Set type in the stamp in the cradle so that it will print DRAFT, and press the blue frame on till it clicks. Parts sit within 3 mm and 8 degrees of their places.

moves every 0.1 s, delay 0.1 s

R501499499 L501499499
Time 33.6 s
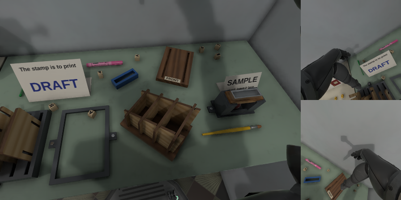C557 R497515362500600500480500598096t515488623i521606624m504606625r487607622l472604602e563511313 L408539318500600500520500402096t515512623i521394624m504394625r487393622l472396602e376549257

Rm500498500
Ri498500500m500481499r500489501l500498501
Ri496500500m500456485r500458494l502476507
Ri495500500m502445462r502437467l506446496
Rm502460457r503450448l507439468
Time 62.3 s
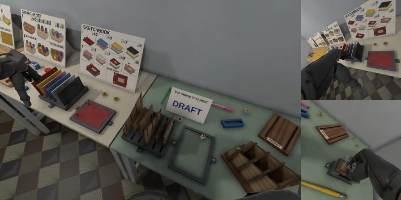C548 R662631272500600500548500588013t516527624i516566625m506545563r490543556l478542551e624520216 L404585337500600500521500402096t515512623i521394624m504394625r487393622l472396602e370570252

Rt500499500m500499504r500499502l500500502
R499497501t500497500i500503500m500498507r500498506l501498505
R499487501500501500500t499497500i499504500m500498507r500499504l501497505
R498478503m500498504l501498505
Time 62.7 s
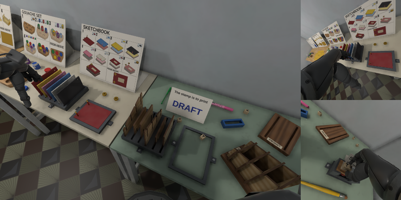C548 R662631272500600500548500588015t516526624i516568625m506543567r490542558l478541553e624520216 L404585337500600500521500402096t515512623i521394624m504394625r487393622l472396602e370570252

R495475510500504500500m500500502r500498503l500500503
R492479519499507500500t500499500m500500502r500498504l500500502
R488484527499511499500l500500502e492528461
R485486532499514499500m500501502r500500502
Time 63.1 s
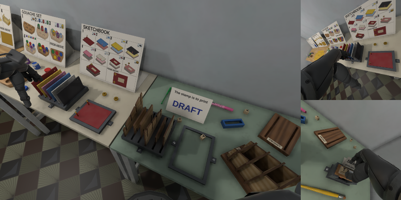C548 R660622276500600499554500584019t515523624i515571625m506542572r490539564l478539558e620518210 L404586337500600500521500402096t515512623i521394624m504394625r487393622l472396602e371570252

R481487540499518498500
R476488548498522498500r500501501
R471489555498525498500m500501501r500501501
R467490557497527498500m500501501
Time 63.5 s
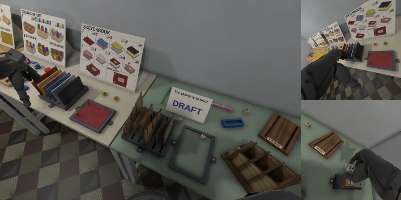C548 R653618290501600498571500571019t515523624i515571625m506543573r490540565l478539560e622532206 L404585337500600500521500402096t515512623i521394624m504394625r487393622l472396602e370570253

R463493556497529498500e532526574
R460495555496530498500e528525586
R457497553496531498500e519525595
R454498550496531499500
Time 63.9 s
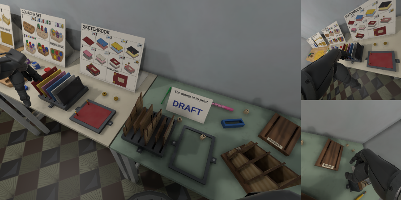C548 R638615314502600494594500534020t515523624i515571625m506543574r490540566l478539560e636545240 L404585337500600500521500402096t515512623i521394624m504394625r487393622l472396602e370570252

R451500547496532499500
R448502544495532500500
R446503540495532501500
R445503536496532501500
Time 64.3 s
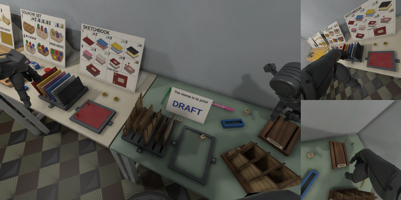C548 R621615330500599489600500496020t515523624i515571625m506543574r490540566l478539560e634551269 L404586337500600500521500402096t515512623i521394624m504394625r487393622l472396602e370570252

R443505532496531501500e463502569
R441506528497531501500e458495564
R439506525497531501500e455490557
R439507521497531502500e454490549
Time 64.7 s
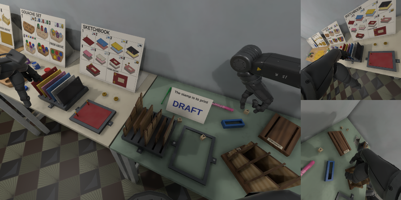C548 R599617343493599486589500455020t515523624i515571625m506543574r490540566l478539560e619552297 L404585337500600500521500402096t515512623i521394624m504394625r487393622l472396602e370570252

R438509517498531502500e455487540
R437511514499531503500e457494534
R437513510499529503500e462505526
R437517507499528503500e466516521
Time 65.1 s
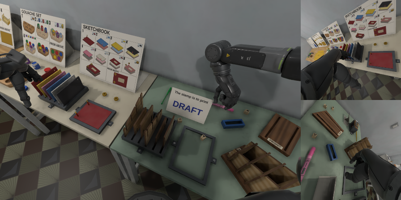C548 R571621351484598488559500419020t515523624i515571625m506543574r490540566l478539560e598550317 L404586337500600500521500402096t515512623i521394624m504394625r487393622l472396602e371570251

R438521504499527503500e470518515
R439526501499526504500
R445531499500524504500
R455534497500519503500
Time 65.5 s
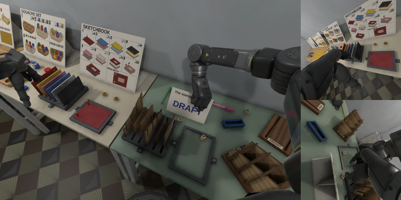C548 R546630354478597493526499404020t515523624i515571625m506543574r490540566l478539560e586557323 L404586336500600500521500402096t515512623i521394624m504394625r487393622l472396602e371570251

R471531497501512502500
R486525498501506502500
R497515498
hold
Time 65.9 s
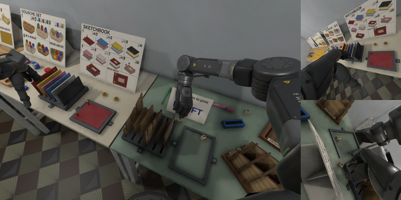C548 R535642353475597497511500401020t515523624i515571625m506543574r490540566l478539560e582564323 L404586336500600500521500402096t515512623i521394624m504394625r487393622l472396602e371570251

R501500499
hold
hold
R504503496t500504500i500495500
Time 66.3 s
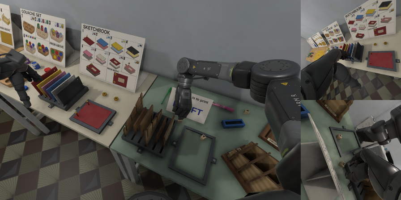C548 R535642353474597497511500401020t515523624i515571625m506543574r490540566l478539560e582564323 L404586336500600500521500402096t515512623i521394624m504394625r487393622l472396602e371570251

R508507493500499500500i500496499
R509512492t500501500i500499500
R506515494500499500500t500501500i500498500
R503516497t500505499i501494499m500500499r500500499l501500499
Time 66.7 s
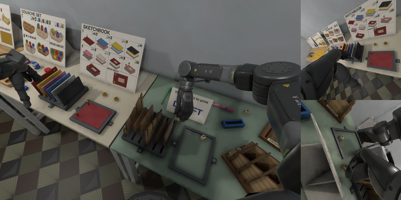C548 R537646351475597497512500401016t515526624i515569625m506543574r490540566l478539560e584565322 L404586336500600500521500402096t515512623i521394624m504394625r487393622l472396602e371570251

R501515499t500504500i500497500m500500501r500500501l501500500
R501510499t500504500i500497500m500500501r500500501
Rt500502501m500500501
R501500499t500503500i500497500
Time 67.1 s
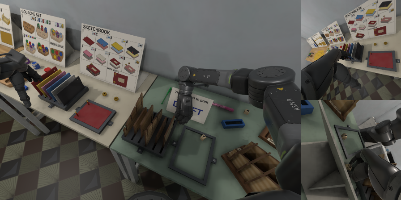C548 R538651351475597497513500401009t515530624i515564625m506543574r490540567l479539560e582568322 L404586336500600500521500402096t515512623i521394624m504394625r487393622l472396602e371570251

Rt500504500i500497500
Rt500505500i500497500
Ri500496500
Rt500501499i500498499r500500499
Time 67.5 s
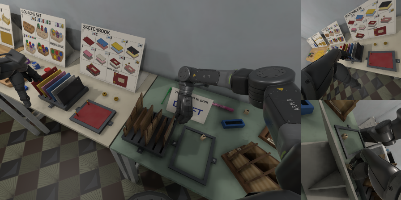C548 R538651351475597497513500401004t515534625i515562625m506543574r490540567l479539560e582568322 L404586336500600500521500402096t515512623i521394624m504394625r487393622l472396602e371570251

Rt500505498i501494498m500500498r500500498l500500499
Rt501510497i502490497m500500497r500500497l500500497
R500493499t501511496m500500497r500500497
R500481499m500500497r500500497l501500497
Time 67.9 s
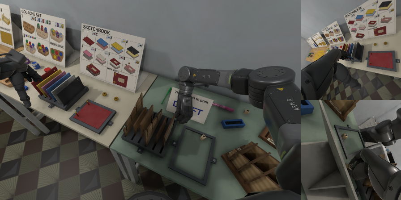C548 R538651351475597497513500401003t515534624i516561625m506544572r490540564l479539558e582568322 L404586336500600500521500402096t515512623i521394624m504394625r487393622l472396602e371570251

R501464497500499500500t501511497i501490497m500500497r500500497
R504449492m500500497r500500497l501501498
R507441483500497500500m500500497r500500497l500500498e528466492
R512440472500496501500e534465487
